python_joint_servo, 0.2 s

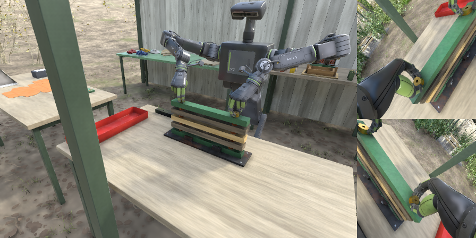R joints 115 46 -117 110 78 -47 47, 508 -143 1013, -2 1 -100, 91 42 -1, 19, tips 17 31 124, 24 64 125, 6 65 125, -10 42 56, -22 41 51. L joints 120 47 -124 112 78 -44 47, 505 157 1014, 0 0 -100, -91 42 0, 19, tips 16 -30 124, 24 -62 125, 6 -65 126, -9 -41 57, -21 -41 52. Torso joints 426. Base. Camera 1325 435 1399, -72 -53 -45, -59 81 0
right.servo_j([2.011, 0.804, -2.049, 1.925, 1.359, -0.828, 0.812])
right.gripper.move(0.019)
right.move_thumb(0.017, 0.031, 0.124)
right.move_index(0.024, 0.064, 0.125)
right.move_middle(0.006, 0.065, 0.125)
right.move_ring(-0.010, 0.042, 0.056)
right.move_little(-0.022, 0.041, 0.051)
left.servo_j([2.096, 0.815, -2.158, 1.952, 1.363, -0.766, 0.815])
left.gripper.move(0.019)
left.move_thumb(0.016, -0.030, 0.124)
left.move_index(0.024, -0.062, 0.125)
left.move_middle(0.006, -0.065, 0.126)
left.move_ring(-0.009, -0.041, 0.057)
left.move_little(-0.021, -0.041, 0.052)
torso.move(0.426)
base.move(0.000, 0.000, 0.000)

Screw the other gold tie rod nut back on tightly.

right.servo_j([2.013, 0.744, -2.036, 1.967, 1.195, -1.014, 1.235])
right.gripper.move(0.004)
right.move_thumb(0.018, 0.058, 0.114)
right.move_index(0.022, 0.050, 0.121)
right.move_middle(0.005, 0.047, 0.118)
right.move_ring(-0.011, 0.042, 0.056)
right.move_little(-0.021, 0.041, 0.051)
left.servo_j([2.011, 0.872, -2.071, 1.857, 1.657, -0.713, 0.245])
left.gripper.move(0.004)
left.move_thumb(0.013, -0.035, 0.122)
left.move_index(0.024, -0.059, 0.124)
left.move_middle(0.006, -0.060, 0.123)
left.move_ring(-0.010, -0.042, 0.056)
left.move_little(-0.021, -0.042, 0.051)
